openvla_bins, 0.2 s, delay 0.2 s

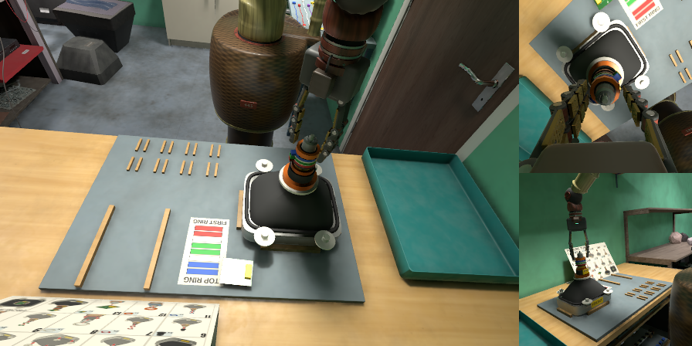R 102 -64 547, -10 65 75, -81 -49 31, 58. Base. Camera 1400, 10 -65 -75

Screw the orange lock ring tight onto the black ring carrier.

128 128 128 136 77 67 111 128 128 128
